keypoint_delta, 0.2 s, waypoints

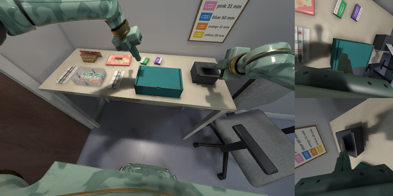R 321 292 373, 9 65 76, -9 76 -64, 0. L -45 283 425, 39 92 7, 91 -37 -16, 0. Base. Camera 434, 0 83 56, 100 0 0

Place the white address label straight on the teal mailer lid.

R471480500498500500498500500 L501499499503499500494502502 B499500500
